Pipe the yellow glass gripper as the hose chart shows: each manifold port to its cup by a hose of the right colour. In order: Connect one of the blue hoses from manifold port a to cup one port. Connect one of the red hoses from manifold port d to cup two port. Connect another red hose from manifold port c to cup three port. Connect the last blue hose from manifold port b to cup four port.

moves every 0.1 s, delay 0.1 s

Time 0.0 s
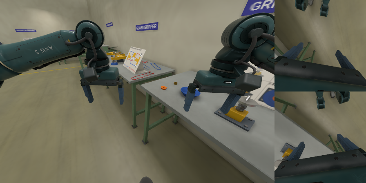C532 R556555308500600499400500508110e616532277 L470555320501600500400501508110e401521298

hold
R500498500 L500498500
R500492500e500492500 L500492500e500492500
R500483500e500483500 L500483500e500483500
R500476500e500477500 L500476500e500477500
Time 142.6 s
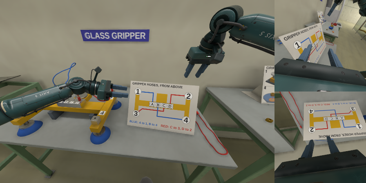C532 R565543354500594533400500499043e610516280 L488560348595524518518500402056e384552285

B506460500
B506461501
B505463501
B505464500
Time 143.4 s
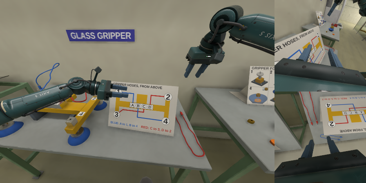C532 R565543355500594533400500499043e610516280 L488560348595524518518500402056e383552285

B504475500
B503478500
B503481500
B502484501
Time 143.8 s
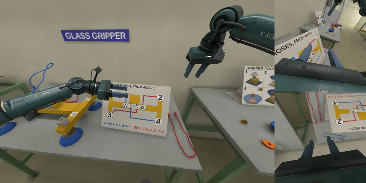C532 R565543355500594533400500499043e609516280 L488560348595524518518500402056e383552285

B502487500
B501490500
B501493500
hold
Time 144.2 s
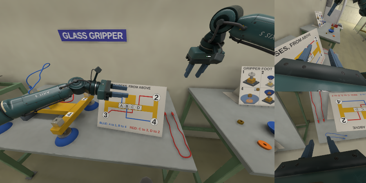C532 R565543355500594533400500499043e608516280 L488560348595524518518500402056e382552285

hold
hold
R500514505499500500500
R501530510498500500500
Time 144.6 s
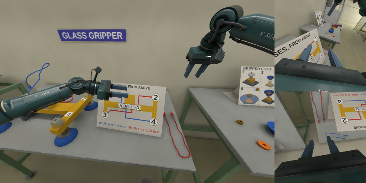C532 R565543355500594533400500499043e608516280 L488560348595524518518500402056e382552285

R501547515497500500500
R500554518497500500500
R500559519497500500500
R500560519498500500500
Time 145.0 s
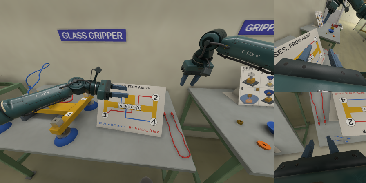C532 R565563361500596529400500499043e607525285 L488560348595524518518500402056e382552285

R500560518498500500500
R500560517
R500559517499500501500e490523512
R500559517
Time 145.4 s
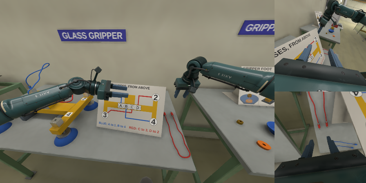C532 R565588368500597526400500499043e604536290 L488560348595524518518500402056e382552285

R500556516500501500500
R499552514
R500541511
R500531508
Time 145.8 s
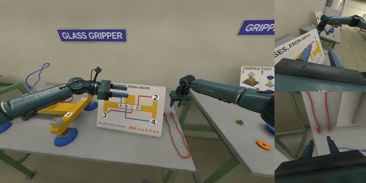C532 R565611374500597525400500500043e598546294 L488560348595524518518500402056e382552285

R500516505
hold
hold
hold
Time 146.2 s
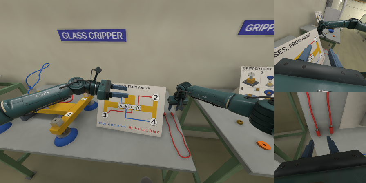C532 R565617376500597526400500500043e596548295 L488560348595524518518500402056e382552285

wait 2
R501508499500500500494
R502515499
R503520499
R502518499
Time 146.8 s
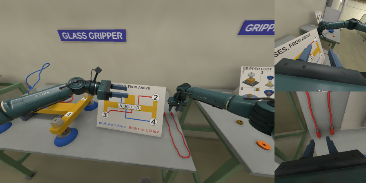C532 R566621376500597526400500500037e596551295 L488560348595524518518500402056e382552285

R501518499
R501516500
R500514500
R500511500
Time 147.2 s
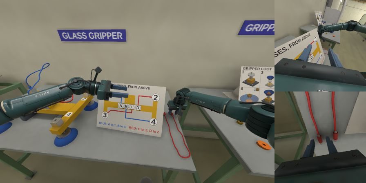C532 R567628375500597526400500500037e595554295 L488560348595524518518500402056e382552285

R500508500
R500505500500500500462
R500503500
hold
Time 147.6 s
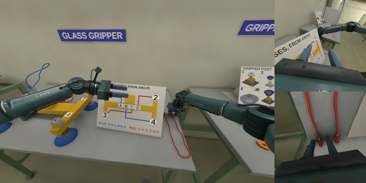C532 R567631376500597526400501500028e595555295 L488560348595524518518500402056e382552285

hold
R498501500500500501500
hold
R500499500
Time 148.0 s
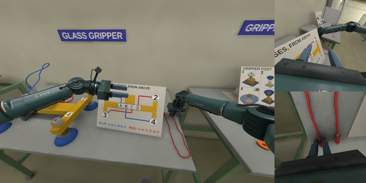C532 R567631376500597526400500500014e595555295 L488560348595524518518500402056e382552285

R500487499499501500500
R502472497498503500500
R505460492494508500500
R508457485489514501500
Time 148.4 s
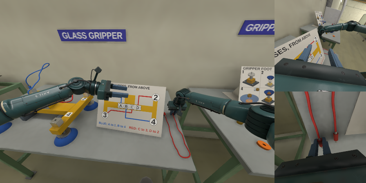C532 R567623375501597524400500503014e597550295 L488560348595524518518500402056e382552285

R510457480486519502500
R512459478484521503500
R512460477484522504500
R511461477483523506500
